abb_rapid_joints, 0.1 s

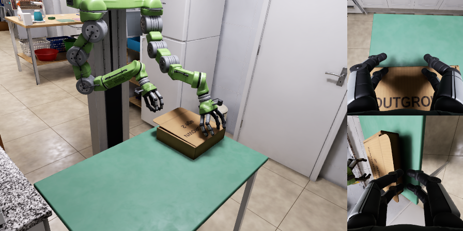R joints -45 -36 33 120 118 101 8, 411 -44 93, 70 0 -71, -71 1 -70, 5, tips 18 -11 147, 18 11 147, -18 10 147, -18 -10 146. L joints -20 39 26 35 12 -81 134, 765 1 104, 54 -1 -84, -1 -100 0, 79, tips 19 48 147, 18 -48 147, -18 -48 147, -18 48 147. Torso joints 742. Base. Camera 1304 -947 747, -57 67 -48, 73 68 7
T_ROB_R: MoveAbsJ [-45.5,-35.6,32.9,120.5,118.1,101.4,8.2], vmax, fine, tool0;
T_ROB_R: g_MoveTo 5.5;
T_ROB_R: Set_thumb [18.5,-10.8,146.6];
T_ROB_R: Set_index [18.4,10.6,146.7];
T_ROB_R: Set_middle [-18.4,10.5,146.8];
T_ROB_R: Set_ring [-18.4,-10.4,146.4];
T_ROB_L: MoveAbsJ [-19.6,39.3,25.7,34.8,12.3,-81.4,133.8], vmax, fine, tool0;
T_ROB_L: g_MoveTo 79.4;
T_ROB_L: Set_thumb [18.6,47.8,146.7];
T_ROB_L: Set_index [18.4,-47.6,146.6];
T_ROB_L: Set_middle [-18.4,-47.6,146.5];
T_ROB_L: Set_ring [-18.4,48.2,147.0];
Set_torso [742.3];
Set_base [0.0,0.0,0.0];

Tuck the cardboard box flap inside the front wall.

T_ROB_R: MoveAbsJ [-45.5,-35.6,32.8,120.4,118.1,101.2,8.5], vmax, fine, tool0;
T_ROB_R: g_MoveTo 5.7;
T_ROB_R: Set_thumb [18.5,-10.9,146.6];
T_ROB_R: Set_index [18.4,11.1,147.0];
T_ROB_R: Set_middle [-18.4,10.9,146.6];
T_ROB_R: Set_ring [-18.4,-10.3,146.4];
T_ROB_L: MoveAbsJ [-19.7,41.9,23.3,33.1,10.9,-78.6,133.3], vmax, fine, tool0;
T_ROB_L: g_MoveTo 79.8;
T_ROB_L: Set_thumb [18.6,47.9,146.7];
T_ROB_L: Set_index [18.4,-48.0,146.6];
T_ROB_L: Set_middle [-18.4,-47.3,146.5];
T_ROB_L: Set_ring [-18.4,48.3,146.9];
Set_base [-0.2,0.0,0.0];
